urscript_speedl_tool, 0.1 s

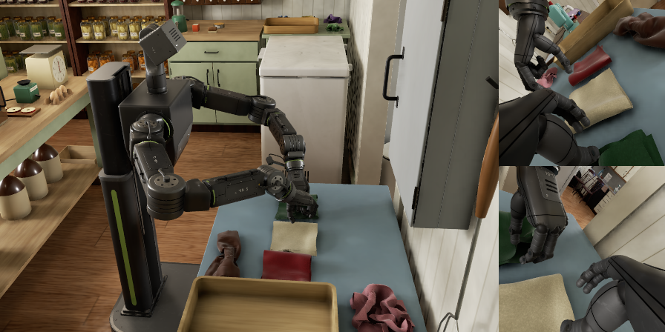R 132 823 1208, 8 100 4, 90 -9 42, 45, tips 13 11 104, 20 68 105, 5 68 105, -8 34 55, -18 33 50. L 121 860 1325, 1 100 -8, -12 8 99, 26, tips 13 -20 104, 20 -59 105, 5 -58 105, -8 -34 55, -18 -33 50. Base. Camera 1675, -1 47 88, 100 3 0

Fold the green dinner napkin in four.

speedl(in_tool([0.000, 0.000, 0.000, 0.00, 0.00, 0.00]), a=5) # right
rq_move(114) # right
set_thumb([0.000, 0.000, 0.000]) # right
set_index([0.000, 0.000, 0.000]) # right
set_middle([0.000, 0.000, 0.000]) # right
set_ring([0.000, 0.000, 0.000]) # right
set_little([0.000, 0.000, 0.000]) # right
speedl(in_tool([-0.052, 0.055, -0.035, 0.05, -0.03, -0.25]), a=5) # left
rq_move(172) # left
set_thumb([0.000, 0.000, 0.000]) # left
set_index([0.000, 0.000, 0.000]) # left
set_middle([0.000, 0.000, 0.000]) # left
set_ring([0.000, 0.000, 0.000]) # left
set_little([0.000, 0.000, 0.000]) # left
set_base([0.000, 0.000, 0.00])
